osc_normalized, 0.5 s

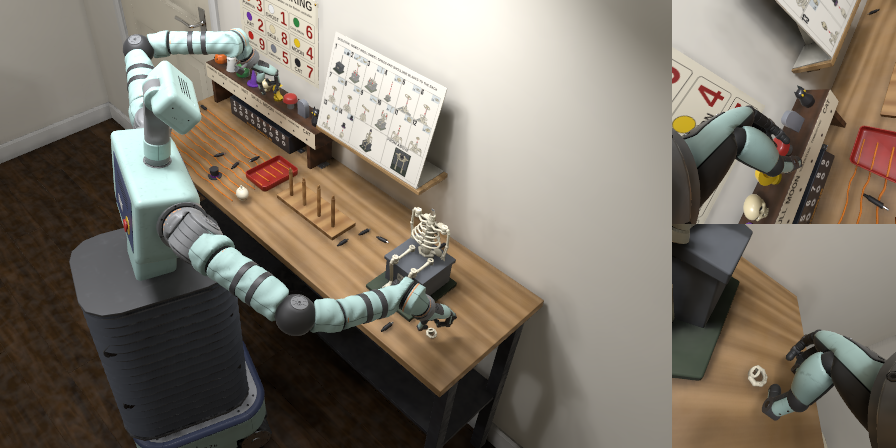R 600 -507 43, 1 5 -100, 98 -19 0, 26, tips 13 13 91, 13 66 91, 5 37 62. L 487 402 267, 0 0 -100, -99 17 0, 12, tips 12 -22 105, 13 -57 105, 6 -36 63. Base. Camera -89 -1371 1409, 31 66 -68, 91 -41 1

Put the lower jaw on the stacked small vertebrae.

[0.009, 0.068, -0.207, 0.000, 0.001, -0.014, 0.35, 0.000, 0.000, 0.000, 0.000, 0.000, 0.000, 0.000, 0.000, 0.000, 0.000, 0.000, 0.000, 0.000, 0.000, 0.000, 0.72, 0.000, 0.000, 0.000, 0.000, 0.000, 0.000, 0.000, 0.000, 0.000, 0.000, 0.000, 0.000]
